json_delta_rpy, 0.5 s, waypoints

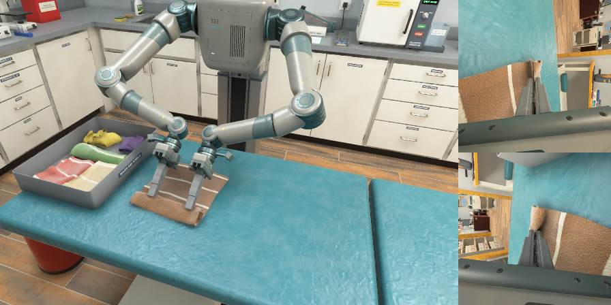R 704 -67 29, 83 0 -56, -56 0 -83, 5. L 716 77 29, 83 0 -56, 56 0 83, 5. Base. Camera 1352 409 724, -79 -25 -56, -32 95 3

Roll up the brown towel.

{"right": {"position": {"x": -3.3, "y": 0.7, "z": 0.6}, "rotation": {"roll": -0.1, "pitch": -0.1, "yaw": 0.0}, "grip": 0.11}, "left": {"position": {"x": -3.9, "y": -0.3, "z": 1.1}, "grip": 0.12}, "base": {"forward": 0.0, "left": -0.1, "turn_left": 0.0}}
